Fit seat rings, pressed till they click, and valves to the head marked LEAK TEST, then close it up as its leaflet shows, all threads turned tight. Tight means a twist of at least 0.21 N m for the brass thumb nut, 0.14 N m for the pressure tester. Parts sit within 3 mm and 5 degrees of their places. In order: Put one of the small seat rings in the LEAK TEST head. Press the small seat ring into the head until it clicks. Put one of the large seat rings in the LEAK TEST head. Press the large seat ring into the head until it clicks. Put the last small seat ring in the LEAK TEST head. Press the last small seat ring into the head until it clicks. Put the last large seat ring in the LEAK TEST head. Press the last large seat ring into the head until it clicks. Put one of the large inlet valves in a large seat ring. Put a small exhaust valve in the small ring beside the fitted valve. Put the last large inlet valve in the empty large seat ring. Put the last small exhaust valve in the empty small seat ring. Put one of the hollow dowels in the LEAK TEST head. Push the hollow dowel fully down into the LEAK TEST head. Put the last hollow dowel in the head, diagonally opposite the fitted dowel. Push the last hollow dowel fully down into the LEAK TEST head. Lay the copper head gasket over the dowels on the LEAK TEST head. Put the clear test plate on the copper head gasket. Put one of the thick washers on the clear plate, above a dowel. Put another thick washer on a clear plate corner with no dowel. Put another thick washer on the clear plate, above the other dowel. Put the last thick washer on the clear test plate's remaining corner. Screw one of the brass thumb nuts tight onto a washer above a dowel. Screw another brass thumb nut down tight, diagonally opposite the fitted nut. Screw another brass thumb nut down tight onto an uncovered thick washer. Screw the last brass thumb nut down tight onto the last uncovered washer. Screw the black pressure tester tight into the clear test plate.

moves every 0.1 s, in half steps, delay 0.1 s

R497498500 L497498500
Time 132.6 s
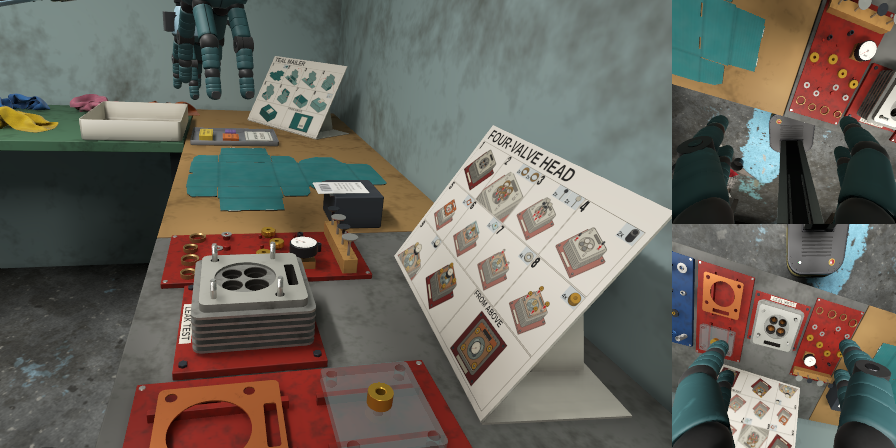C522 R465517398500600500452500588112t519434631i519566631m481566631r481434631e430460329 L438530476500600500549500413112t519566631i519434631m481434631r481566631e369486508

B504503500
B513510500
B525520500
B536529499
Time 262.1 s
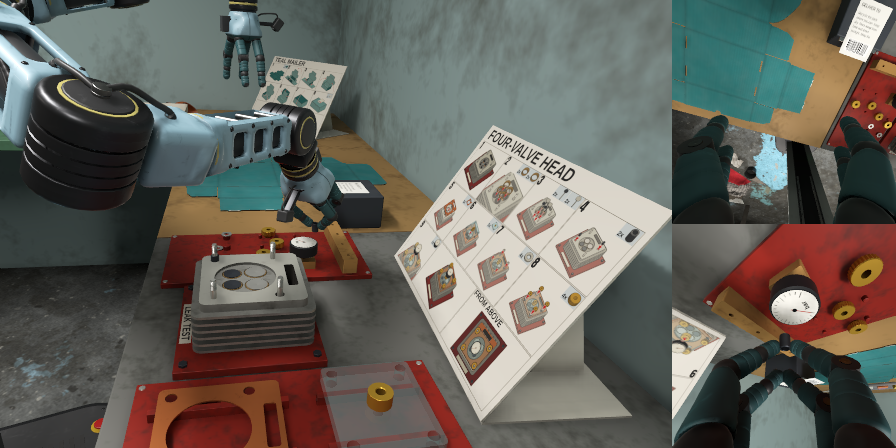C522 R497575444517579558404500528008t519489631i519513631m481505631r481492631e445520346 L450530527500600500548500412112t519566631i519434631m481434631r481566631e378487551

R472450358501412501500i500493498r500507497
R471456354501410501500
R469464352501408501500
R468472351501408501500
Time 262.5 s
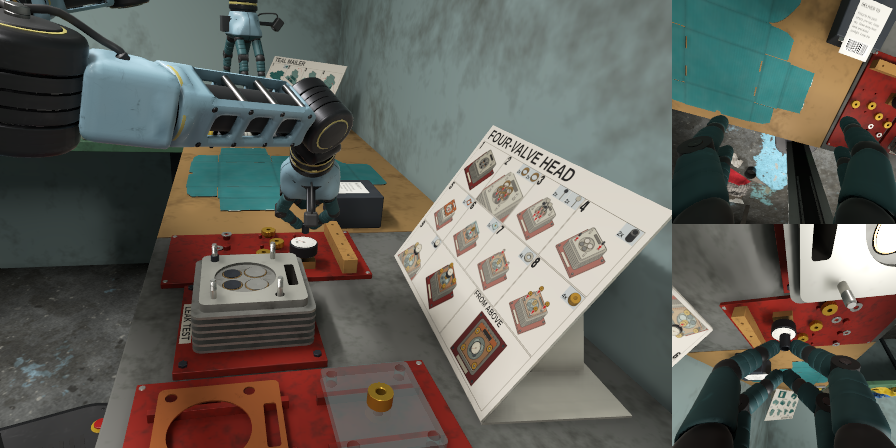C522 R492567420487580559403500478008t519489631i519513631m481505631r481492631e440510339 L451530527500600500548500412112t519566631i519434631m481434631r481566631e379487551

R469484355501410501500
R472494364501418501500
R477506389500434503500
R482514420499452501500
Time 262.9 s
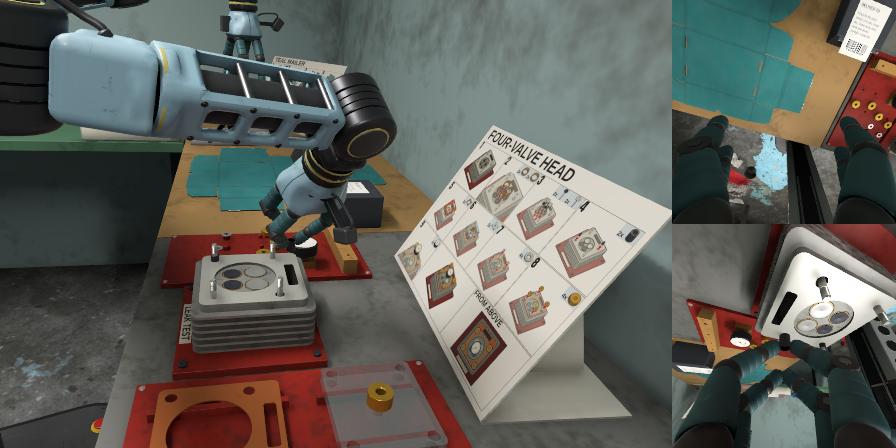C522 R487565395460579547425501434007t519489631i519513631m481505631r481492631e440509338 L451530527500600500548500412112t519566631i519434631m481434631r481566631e379487551

R487514454499470501500
R492508480
Ri500494497m500494497r500506497
Rt500503499i500495498m500495498r500505498
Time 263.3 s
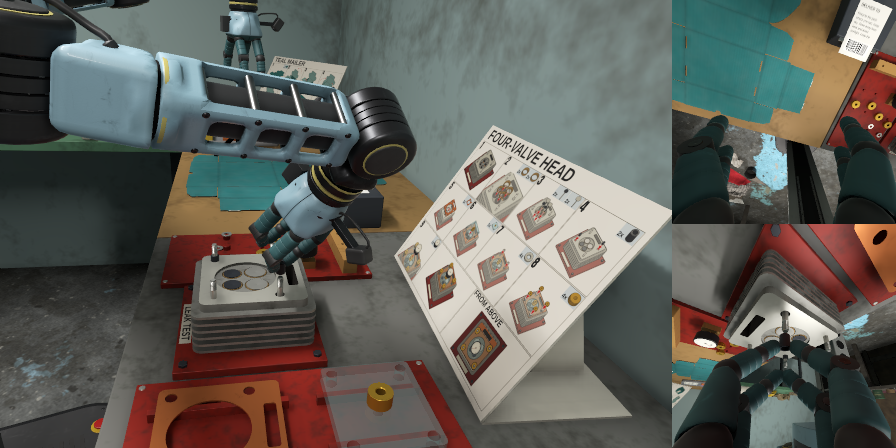C522 R485567387452579539438501422007t519489631i519513631m481505631r481492631e440510339 L451530527500600500548500412112t519566631i519434631m481434631r481566631e378487551

hold
Rt500504498m500494497r500506497
R499500501t500505498i500492497m500492496r500508497
R499502501t500506497i500491496m500491495r500509496
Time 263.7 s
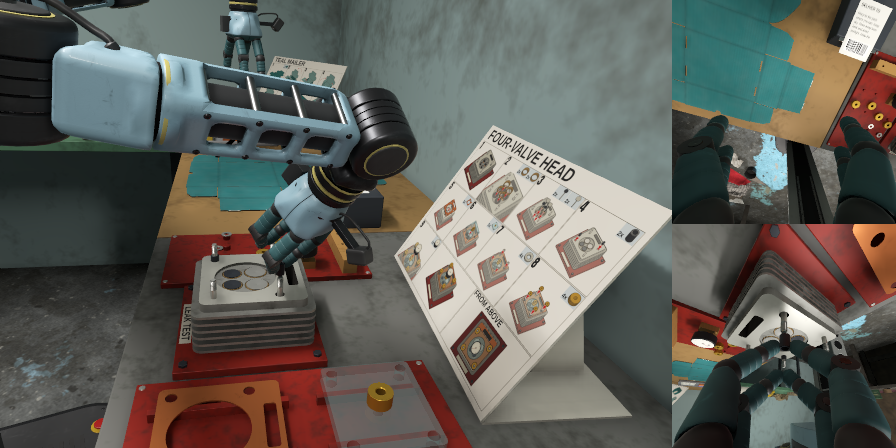C522 R485567387452579538438500422008t519489631i519513631m481505631r481492631e440511339 L451530527500600500548500412112t519566631i519434631m481434631r481566631e379487551

R499506501t500506498m500491496
R497510500
R497514500
R497518500
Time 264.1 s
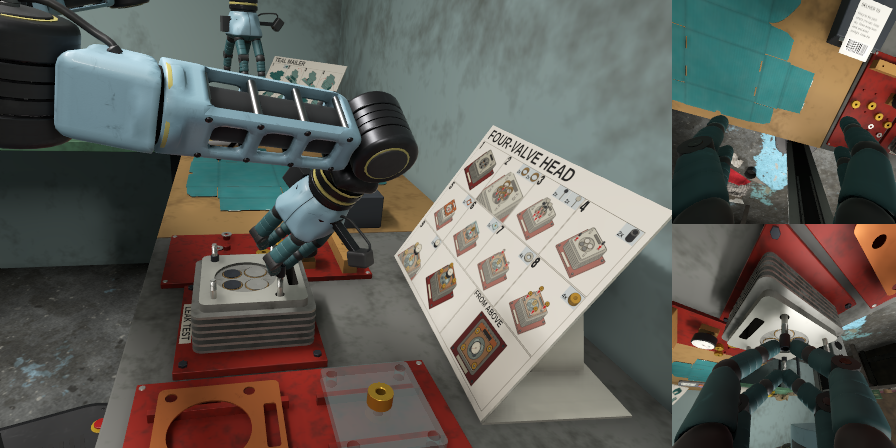C522 R485568387452579539438500422007t519490631i519513631m481504631r481492631e441511340 L451530527500600500548500412112t519566631i519434631m481434631r481566631e379487551

R497522500
R497524500
R497524500
R497522500
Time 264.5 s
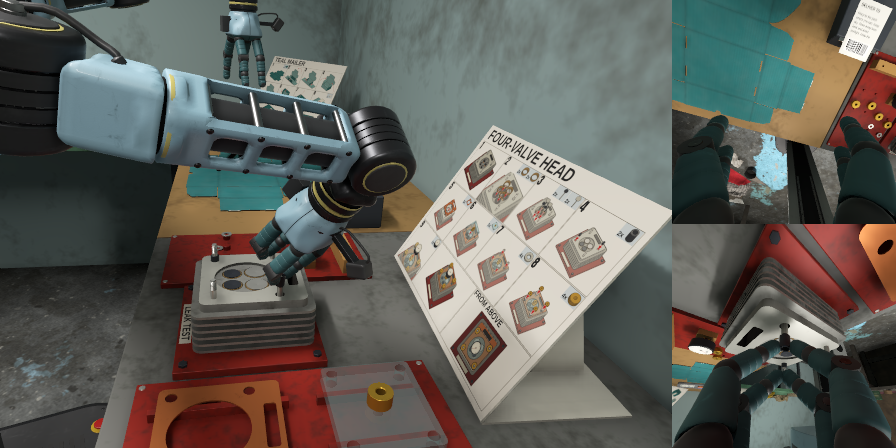C522 R485572387452579539438500422007t519489631i519513631m481504631r481492631e441513340 L451530527500600500548500412112t519566631i519434631m481434631r481566631e379487551

R497516500
R497510500
hold
hold
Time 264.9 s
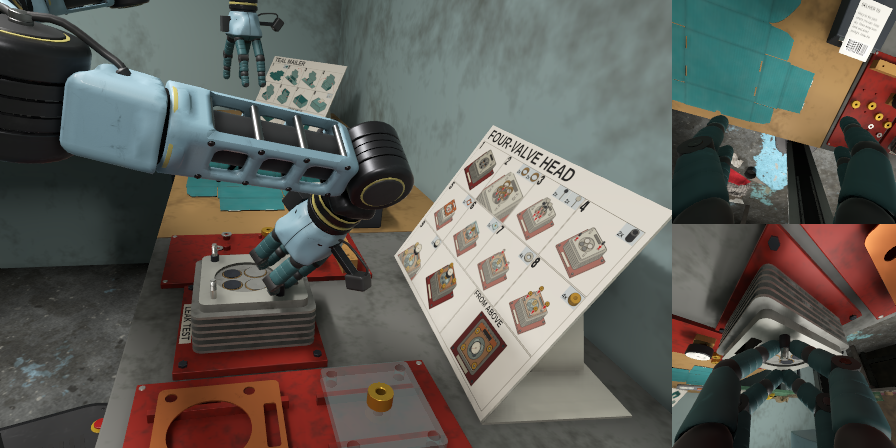C522 R485575387452579539438500422007t518489631i519513630m481504631r481492631e441514341 L451530527500600500548500412112t519566631i519434631m481434631r481566631e379487551

Rt500507497i500489496m500489495r500511495
Rt500508496i500488495m500487493r500513494
Rt500510496i500486494m500485492r500515493
Rt500508497i500488495m500488494r500512494
Rt500502499i500496498m500496498r500504498
Rt500499500i500501500m500501500r500499500
Rt500496500i500503500m500504500r500496500
Rt500495500i500505500m500505500r500495500
Rt500494500i500507500m500511500r500493500
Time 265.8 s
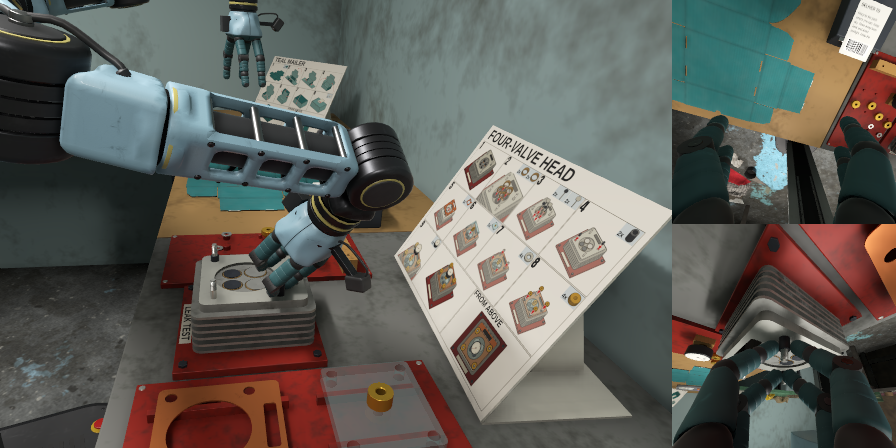C522 R485575387452579538438500422012t518486631i519515630m481507631r481489631e441514341 L451530527500600500548500412112t519566631i519434631m481434631r481566631e379487551

Rt500497500i500504500
Ri500499500
hold
hold
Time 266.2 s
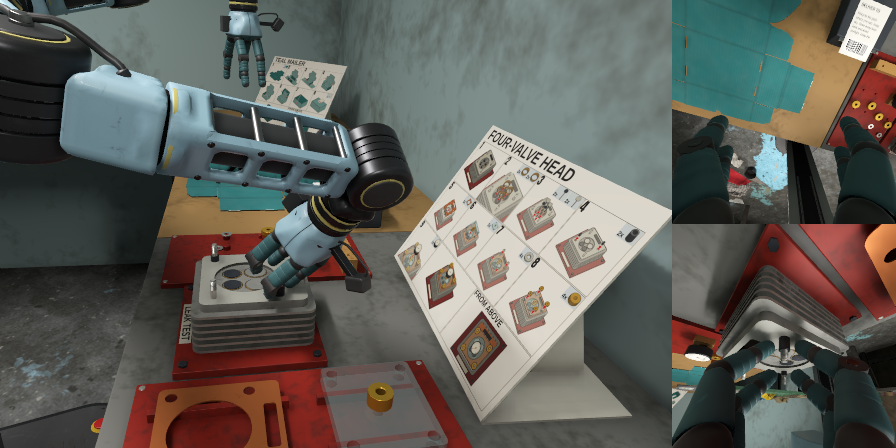C522 R485575387452579538438500422018t518483631i519517630m481516631r481484631e441514341 L451530527500600500548500412112t519566631i519434631m481434631r481566631e379487551

R494496503490500490500i500499501
R493492504483500480500
R491488505477500470500
R490486507475500465500
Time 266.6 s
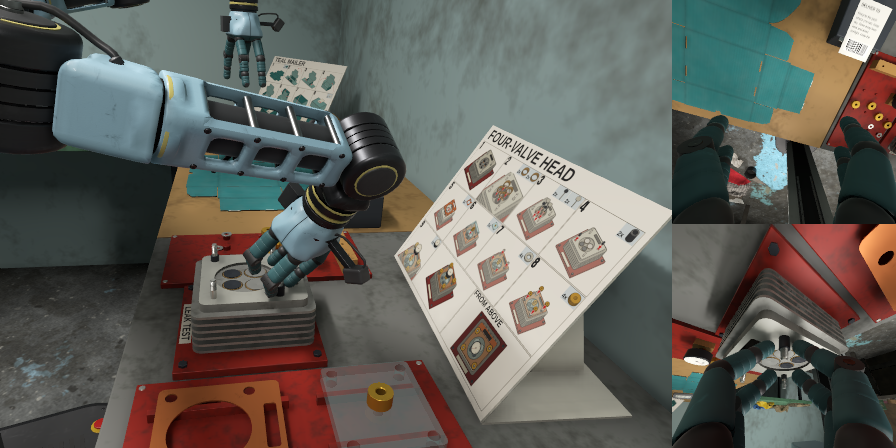C522 R485575387459586532438500422017t518483631i519517631m481516631r481484631e439510338 L451530527500600500548500412112t519566631i519434631m481434631r481566631e379487551

R490488504474500467500
R491490503477500470500
R494492503482500478500
R494494503489500486500
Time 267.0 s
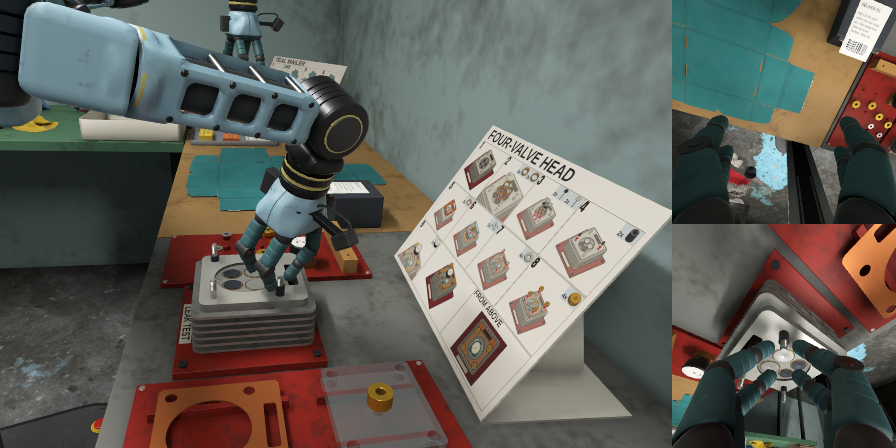C522 R484573388476595519438500421017t518483631i519517631m481516631r481484631e436502335 L451530527500600500548500412112t519566631i519434631m481434631r481566631e379487551

R496496501
hold
hold
Rt500505500i500495500m500495500r500505500
hold
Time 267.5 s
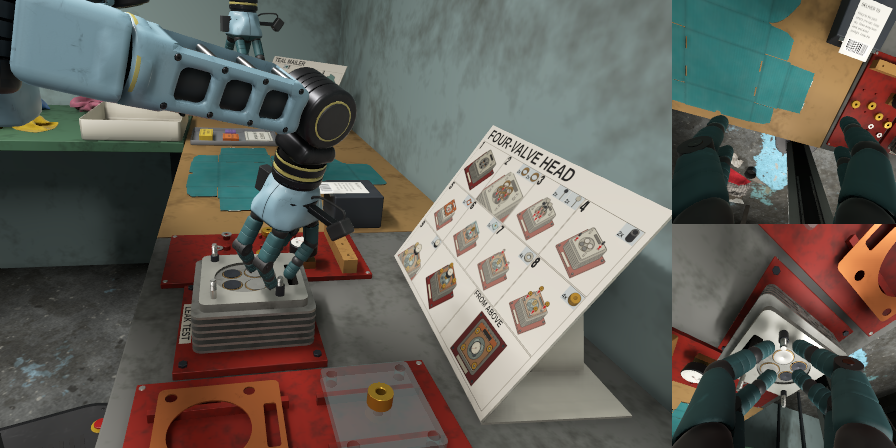C522 R484573388478596517438500422016t518484631i519516631m481516631r481484631e435501335 L451530527500600500548500412112t519566631i519434631m481434631r481566631e379487551

Rr500504500
Rt500507497i500488495m500488495r500512495
Rt500501500i500499500m500499500r500501500
hold
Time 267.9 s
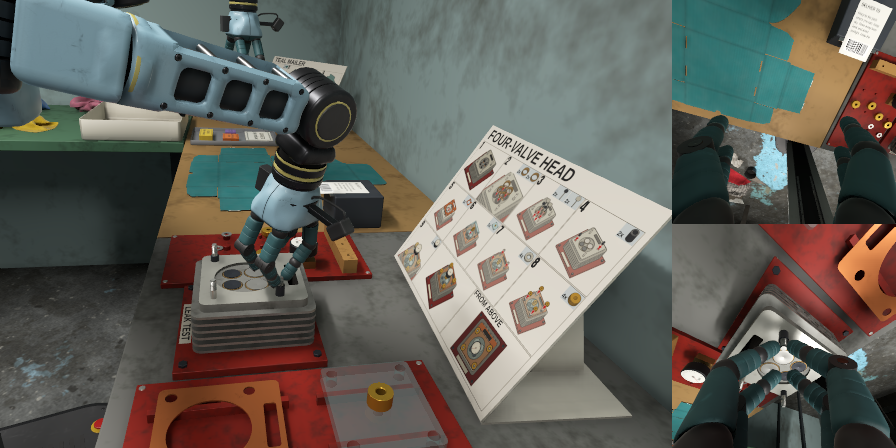C522 R484573388478596517438500422004t518489630i519510630m481507629r481493629e435501335 L451530527500600500548500412112t519566631i519434631m481434631r481566631e379487551

hold
R497500500i500501500
R497504500
R497508500r500499500
R497510500
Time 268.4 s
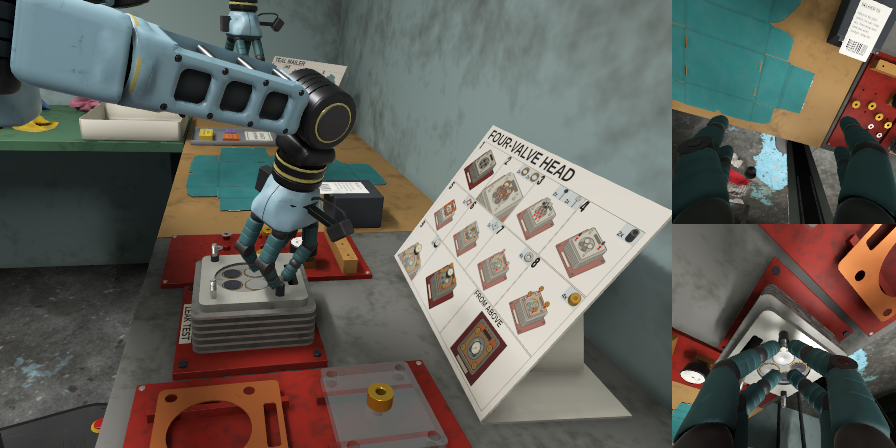C522 R484574388478596517438500422007t518488631i519512631m481511631r481489631e435502335 L451530527500600500548500412112t519566631i519434631m481434631r481566631e379487551

R497512500
R496514501
R496514501
R497514500i500499500
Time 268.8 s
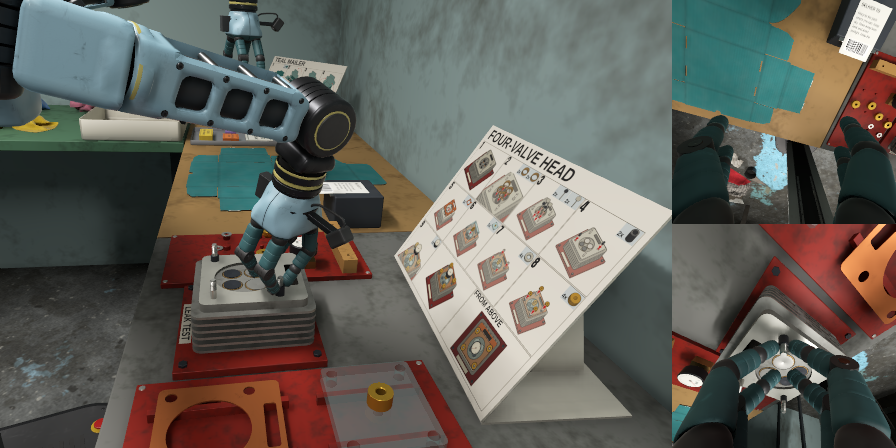C522 R484576388478596517438500422009t518487631i519513631m481511631r481489631e436503335 L451530527500600500548500412112t519566631i519434631m481434631r481566631e379487551

R497512500t501501500
R497510500i500498500
Rt501502500
hold
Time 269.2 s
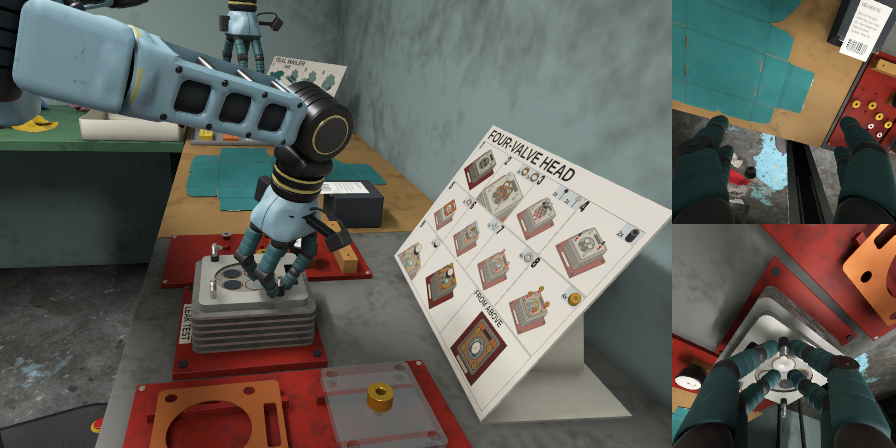C522 R484577388479596517438500422009t518488631i519513631m481511631r481489631e436503335 L450530527500600500548500412112t519566631i519434631m481434631r481566631e379487551

hold
R497504500t501496500i500503500m500506500r500495500
R497498500t501495500i500504500
R499492499t501494500m500505500
R497488500t500495500i500505500
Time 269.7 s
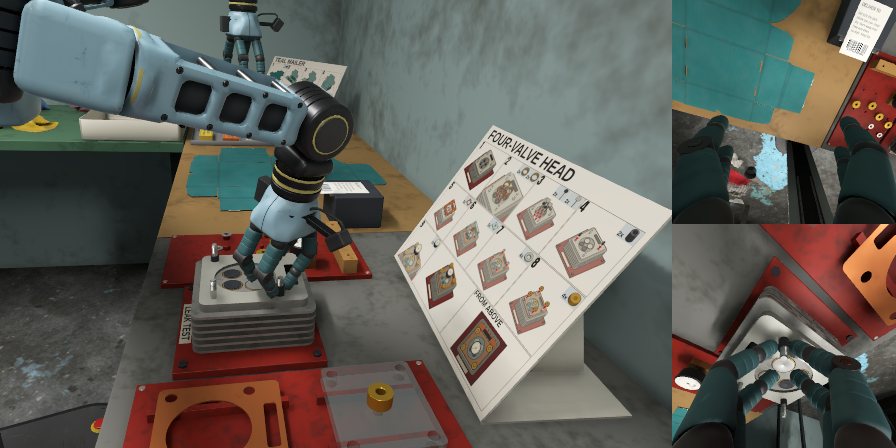C522 R484577388479596517438500421015t519484631i519515631m481516631r481484631e436503335 L451530527500600500548500412112t519566631i519434631m481434631r481566631e379487551

R497488500i500502500
Rt499500500
Rt499501500i500499500
hold
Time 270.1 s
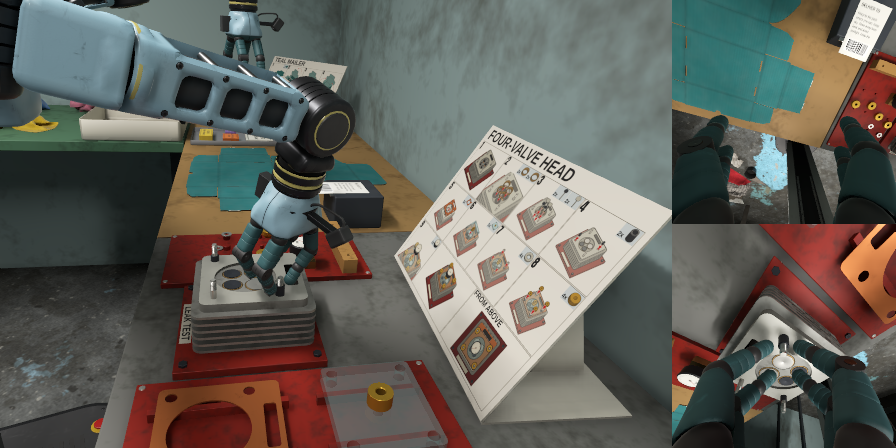C522 R484575388478596517438500422018t518483631i519517631m481517631r481484631e436502335 L451530527500600500548500412112t519566631i519434631m481434631r481566631e379487551

Rt500501500
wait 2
R496492501
R496486501
R497478500
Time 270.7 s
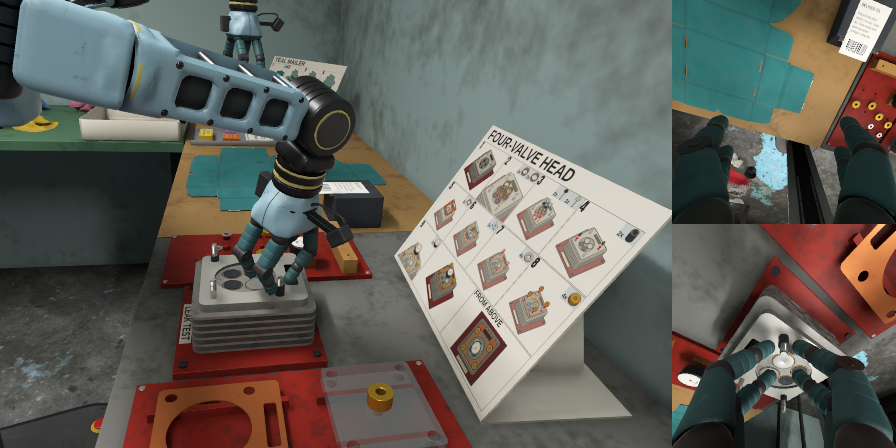C522 R484574388478596517438500422017t518483631i519516631m481517631r481484631e435502335 L451530527500600500548500412112t519566631i519434631m481434631r481566631e379487551

R497470500
R497466500
R496464501
R497470500
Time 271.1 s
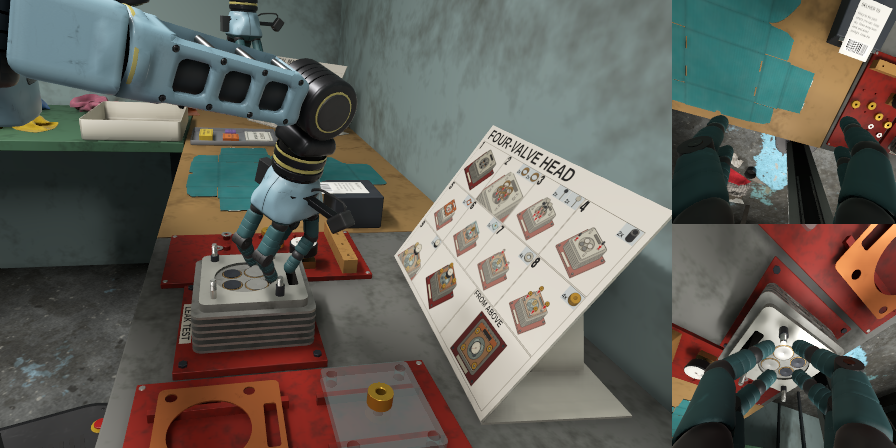C522 R484569388479596517438500422017t518483631i519516631m481517631r481484631e435500334 L451530527500600500548500412112t519566631i519434631m481434631r481566631e379487551

R497478500
R499488501
hold
hold
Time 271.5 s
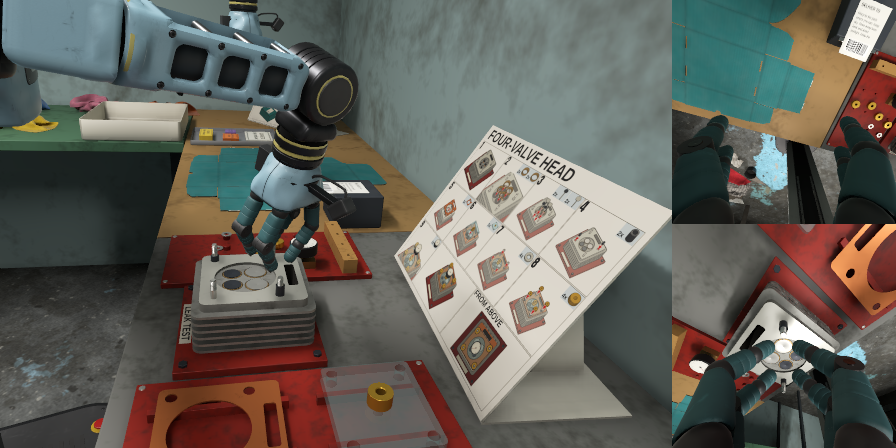C522 R484567388478596517438500422017t518483631i519516631m481517631r481484631e434499334 L451530527500600500548500412112t519566631i519434631m481434631r481566631e379487551

hold
Rt500498501i500503501m500502501r500497501
Rt500486504i500514504m500514504r500485504
Rt500468504i500532504m500532504r500468504
Rt500460500i500543500m500543500r500457500
Rt500463497i500539497m500539497r500462497
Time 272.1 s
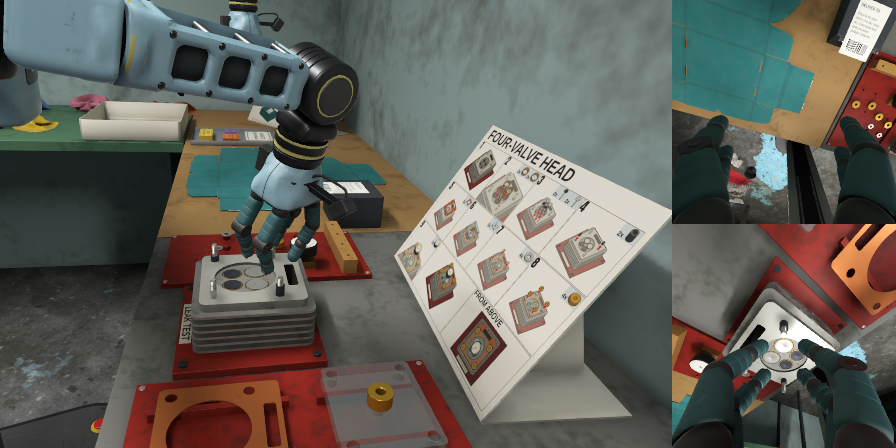C522 R484567388478596517438500422054t518463636i519534635m481534636r481466635e435499334 L451530527500600500548500412112t519566631i519434631m481434631r481566631e379487551

Rm500525495
Rt500490497
Rr500495498
hold
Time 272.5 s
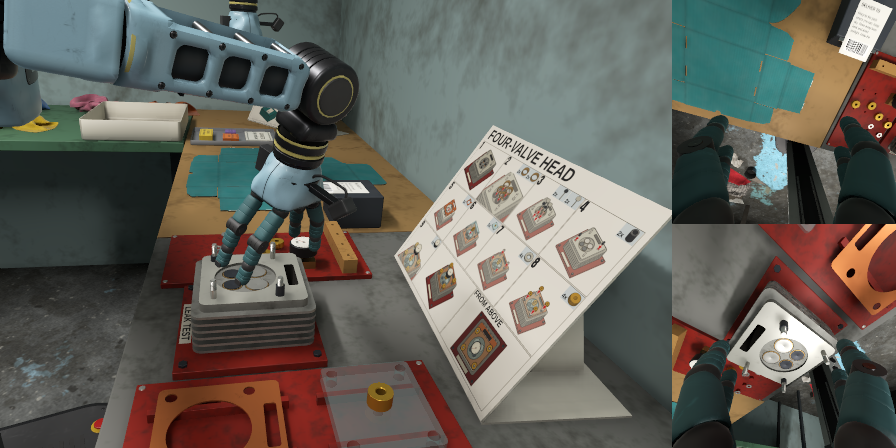C522 R484567388478596517438500422112t518434632i519565632m481565631r481435632e435499334 L451530527500600500548500412112t519566631i519434631m481434631r481566631e379487551

Rt500511500i500489500m500489500r500511500
R496502501t500512500m500488500r500511500
R496504501t500511500i500490499m500488500r500511500
R496506501t500510499i500491499m500489499r500510499
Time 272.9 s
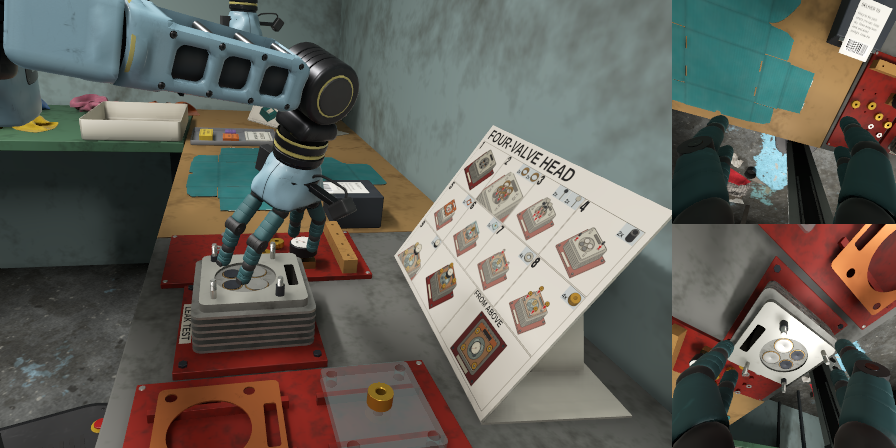C522 R484567388478596517438500422096t518445632i519557632m481556631r481443632e435500334 L451530527500600500548500412112t519566631i519434631m481434631r481566631e379487551

R496506501t500511498i500491499m500489499r500510499
R496506501t500511494i500489498m500489494r500510497
R496506501t500514486i500489492m500487487r500511490
R496506501t500516483i500487487m500483483r500515485
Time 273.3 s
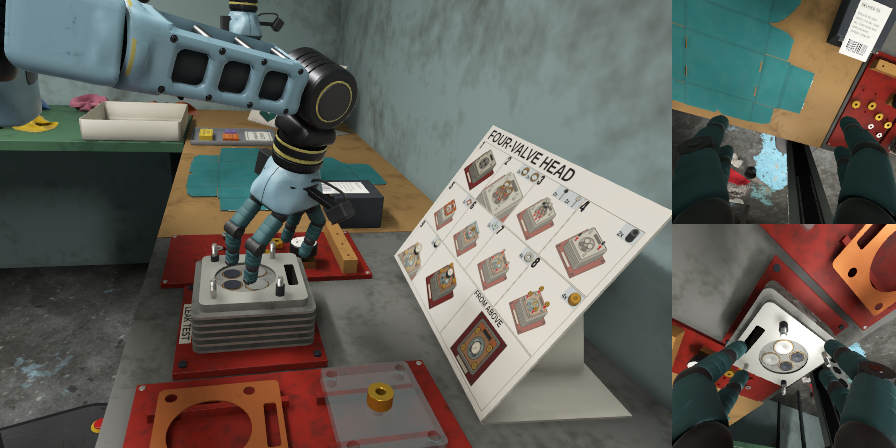C522 R484568388478596517438500422073t518457628i519546631m481544629r481455630e435500334 L451530527500600500548500412112t519566631i519434631m481434631r481566631e379487551

R496506501t500513486i500484483m500485485r500516484
R496506501t500510490i500486485m500489488r500513486
R496506501t500509494i500489489m500491492r500509490
R497506500t500509497i500491493m500492496r500508494
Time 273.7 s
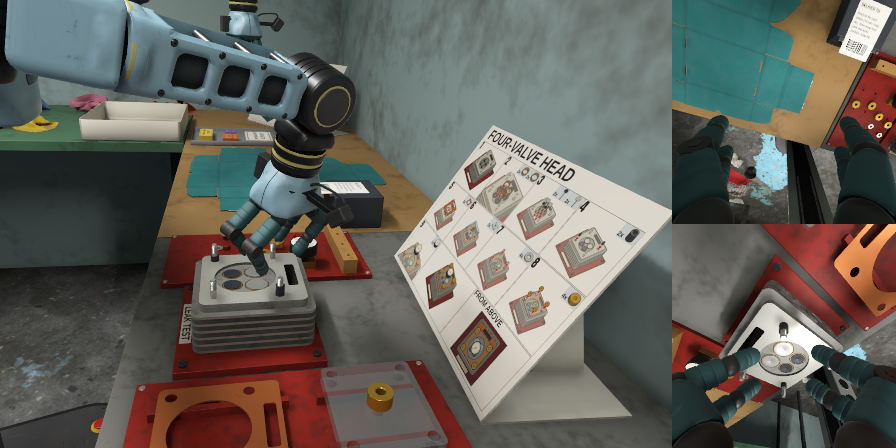C522 R483570388478596517438500422039t518474611i519529614m481527612r481472614e435500334 L451530527500600500548500412112t519566631i519434631m481434631r481566631e379487551

R497506500t500509499i500492496m500490498r500509497
R496506501t500505500i500491498m500494499r500509499
R496506501t500503500i500494499m500495499r500506499
R496506501i500499500m500499500r500501500
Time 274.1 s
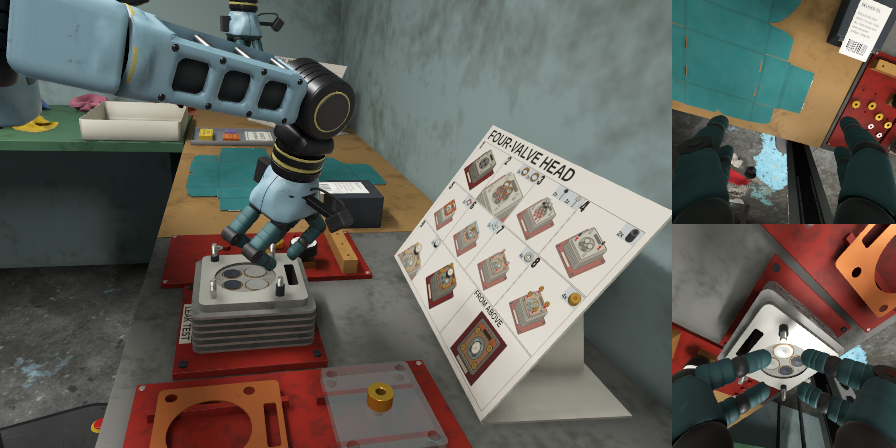C522 R483571388478596517438500422021t519483609i519520609m481518609r481481609e435500335 L451530527500600500548500412112t519566631i519434631m481434631r481566631e379487551

R497506503t500503499i500497498m500495498r500504498
R497506503t500501500i500498500m500499500r500501500
R496506501t500499500
R496506501
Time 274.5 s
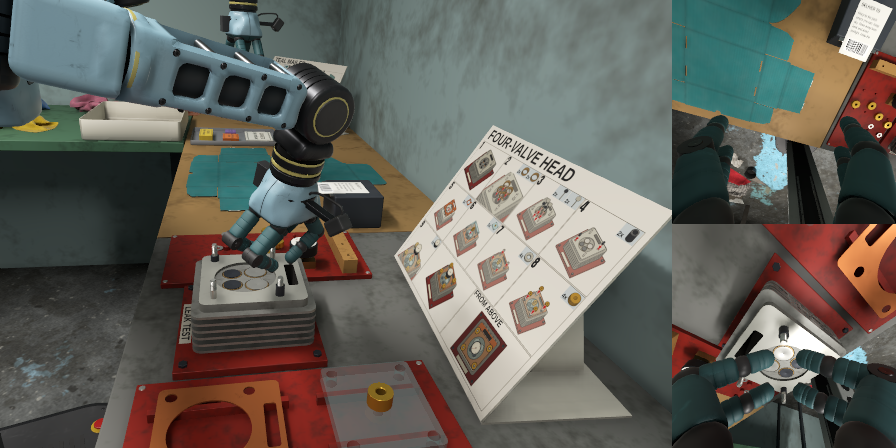C522 R483572388478596517438500422016t519485609i519517608m481516608r481483609e435501335 L451530527500600500548500412112t519566631i519434631m481434631r481566631e379487551

R496508501t500499500
R496508501
R497508500
R497506500
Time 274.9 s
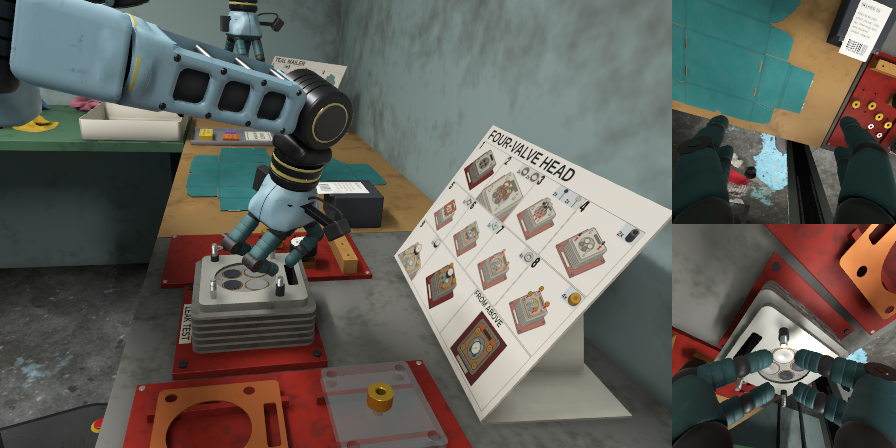C522 R483574389478596517438500422017t519483609i519517609m481516609r481483609e435501335 L451530527500600500548500412112t519566631i519434631m481434631r481566631e379487551

R497506500
R496506501
R497506503
R497506503
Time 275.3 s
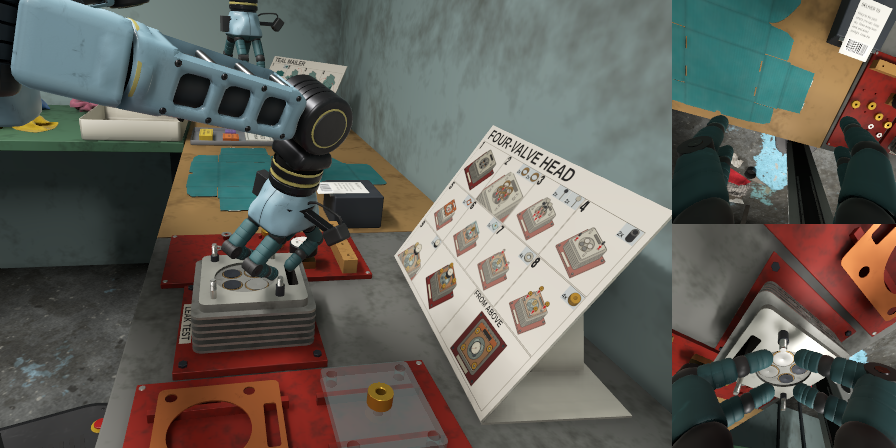C522 R483575388478596517438500422017t519483609i519517609m481516609r481483609e435502335 L451530527500600500548500412112t519566631i519434631m481434631r481566631e379487551

R497508500
R497508500
R496508501
R496506501
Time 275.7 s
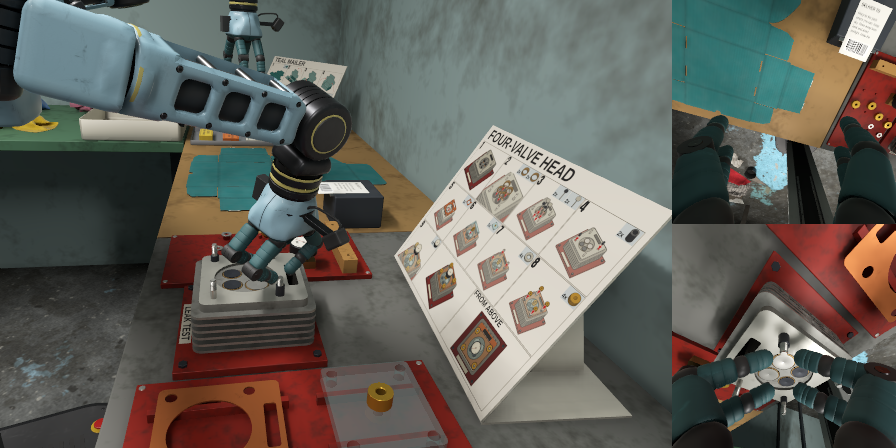C522 R483577389478596517438500421017t519483609i519517609m481516609r481483609e436503335 L451530527500600500548500412112t519566631i519434631m481434631r481566631e379487551

R496506501
R497506500
R497506500
hold
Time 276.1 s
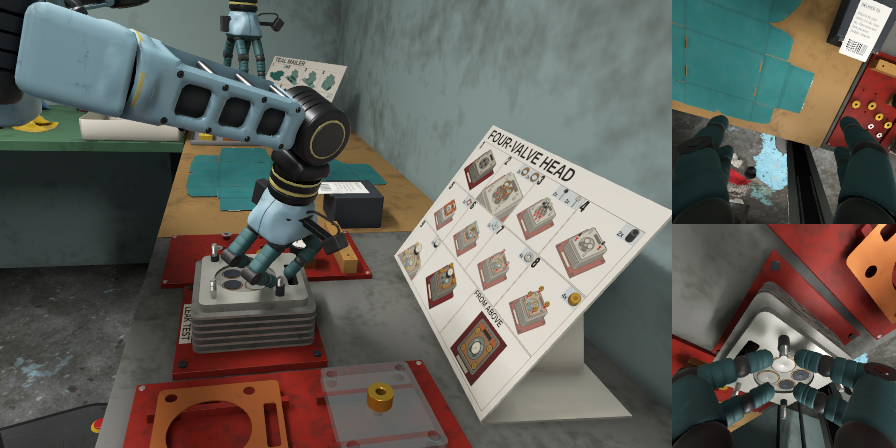C522 R483578389478596517438500422017t519483609i519517609m481516609r481483609e436503335 L451530527500600500548500412112t519566631i519434631m481434631r481566631e379487551

hold
hold
Rt500505500i500495500m500495500r500505500
hold
Rt500505500r500505500
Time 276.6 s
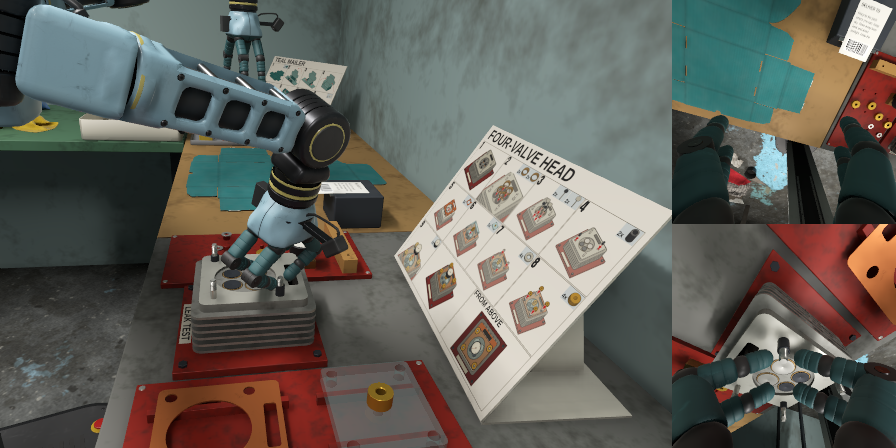C522 R483579389478596517438500422013t519485609i519515609m481515609r481485609e436503335 L451530527500600500548500412112t519566631i519434631m481434631r481566631e379487551

Rt500505500i500495500m500495500r500505500
Rt500505500i500495500m500495500r500505500
Rt500500501i500495500r500505500
Rt500499500i500501500m500495500r500505500
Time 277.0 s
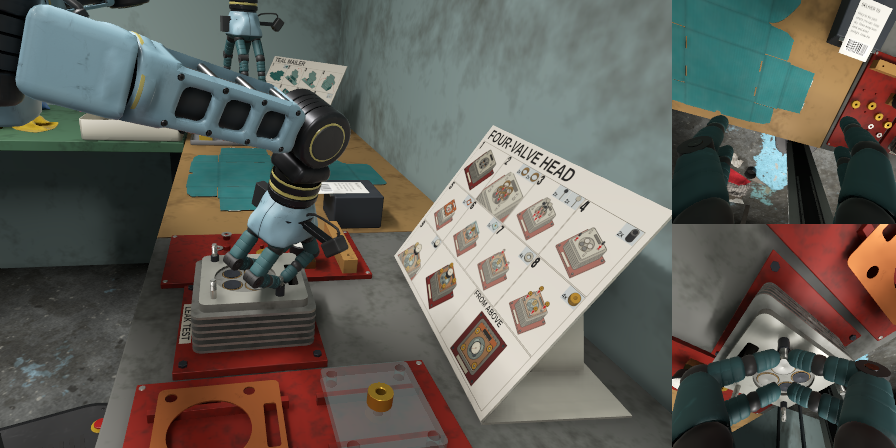C522 R483579389478596517438500421004t519490610i519510609m481509609r481491609e436503335 L451530527500600500548500412112t519566631i519434631m481434631r481566631e379487551

Rt500501499i500499499m500499500r500501500
Rt500504497i500497497m500498498r500502498
Rt500506497i500494496m500497497r500503496
Rt500506497i500493496m500495496r500505496
